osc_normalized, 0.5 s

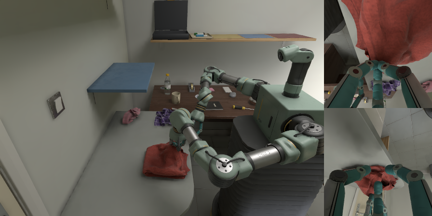R 455 -117 862, 36 43 -83, -60 79 15, 33, tips 0 -24 147, 21 12 147, -21 13 147. L 536 13 888, 3 -38 -93, 87 47 -16, 0, tips 0 6 148, 6 -2 148, -9 -5 149. Base. Camera 563 809 1543, 6 -88 -48, -100 -6 -2

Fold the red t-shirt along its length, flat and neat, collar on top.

[-0.001, -0.001, -0.002, 0.000, 0.000, 0.000, 0.54, 0.000, 0.000, 0.000, 0.000, 0.000, 0.000, 0.000, 0.000, 0.000, 0.013, 0.068, 0.055, -0.047, -0.015, 0.000, 0.46, 0.000, 0.000, 0.000, 0.000, 0.000, 0.000, 0.000, 0.000, 0.000, 0.000, 0.000, 0.000]
